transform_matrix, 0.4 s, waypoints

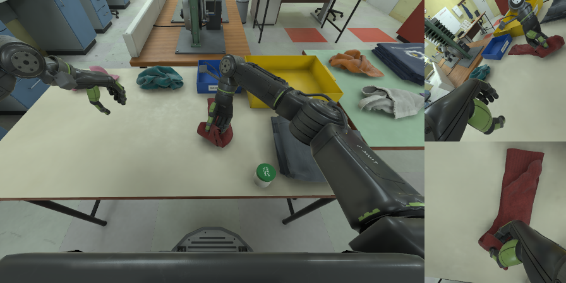R 486 16 50, -78 44 -45, 39 -22 -89, 5, tips 16 42 122, 21 61 125, 4 62 124, -13 58 122, -27 59 109. L 496 314 152, 0 1 -100, -85 53 0, 40, tips 15 -20 124, 21 -74 125, 4 -74 125, -13 -75 122, -27 -77 109. Base. Head 0 54. Camera 96 2 514, 59 0 -81, 0 -100 0
right matrix: 0.494 0.393 -0.775 0.486 0.869 -0.216 0.445 0.016 0.007 -0.894 -0.448 0.050; gripper: 0.005; thumb: 0.016 0.042 0.122; index: 0.021 0.061 0.125; middle: 0.004 0.062 0.124; ring: -0.013 0.058 0.122; little: -0.027 0.059 0.109
left matrix: -0.531 -0.847 -0.002 0.496 -0.847 0.531 0.005 0.314 -0.003 0.005 -1.000 0.152; gripper: 0.040; thumb: 0.015 -0.020 0.124; index: 0.021 -0.074 0.125; middle: 0.004 -0.074 0.125; ring: -0.013 -0.075 0.122; little: -0.027 -0.077 0.109
base: 0.000 0.000 0.000
head: 0.001 0.943

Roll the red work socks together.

right matrix: 0.485 0.394 -0.781 0.491 0.875 -0.217 0.434 0.012 0.002 -0.893 -0.449 0.049; gripper: 0.000; thumb: 0.016 0.052 0.118; index: 0.021 0.053 0.122; middle: 0.004 0.060 0.123; ring: -0.013 0.057 0.122; little: -0.027 0.060 0.109
left ring: -0.012 -0.075 0.122
